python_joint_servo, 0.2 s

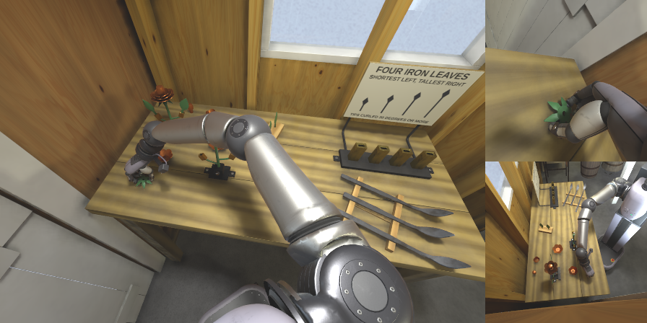R joints 93 12 59 56 -35 -41 -58, 588 59 872, 0 1 -100, 23 97 0, 14, tips 13 20 104, 13 56 105, 6 36 59, -8 34 52. Torso joints 780. Base. Head -31 53. Camera 116 -39 1445, 52 -31 -80, -51 -86 0
arm.servo_j([1.628, 0.203, 1.024, 0.983, -0.613, -0.713, -1.010])
arm.gripper.move(0.014)
arm.move_thumb(0.013, 0.020, 0.104)
arm.move_index(0.013, 0.056, 0.105)
arm.move_middle(0.006, 0.036, 0.059)
arm.move_ring(-0.008, 0.034, 0.052)
torso.move(0.780)
base.move(0.000, 0.000, 0.000)
head.move(-0.534, 0.919)

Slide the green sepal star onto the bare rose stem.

arm.servo_j([1.649, 0.210, 1.022, 0.999, -0.612, -0.717, -0.998])
arm.move_thumb(0.012, 0.020, 0.104)
arm.move_middle(0.005, 0.036, 0.060)
arm.move_ring(-0.008, 0.034, 0.053)
